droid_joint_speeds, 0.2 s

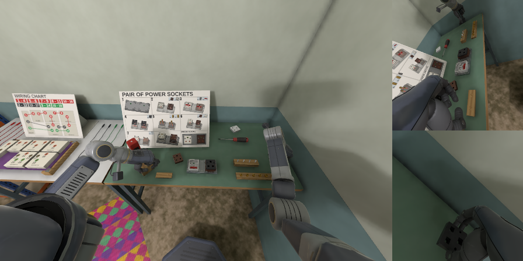R joints 11 43 -12 56 -27 -87 72, 606 -360 71, 1 0 -100, 26 -97 0, 46, tips 15 15 125, 24 76 125, 6 76 125, -10 41 57, -21 41 52. L joints 96 56 -92 110 80 -70 -40, 385 280 132, 0 0 -100, -64 77 0, 4, tips 17 -33 107, 18 -61 108, 6 -43 74, -10 -40 66, -21 -39 60. Torso joints 629. Base. Camera 115 14 694, 70 12 -70, 17 -99 0

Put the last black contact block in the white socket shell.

[0.12, -0.49, -0.36, 1.06, 0.41, 0.09, -1.05, 0.67, 0.000, 0.000, 0.000, 0.000, 0.000, 0.000, 0.000, 0.000, 0.000, 0.000, 0.000, 0.000, 0.000, 0.000, 0.000, 0.00, 0.00, 0.00, 0.00, 0.00, 0.00, 0.01, 0.96, 0.000, 0.000, 0.000, 0.000, 0.000, 0.000, 0.000, 0.000, 0.000, 0.000, 0.000, 0.000, 0.000, 0.000, 0.000, -0.001, 0.000, 0.000, 0.00]
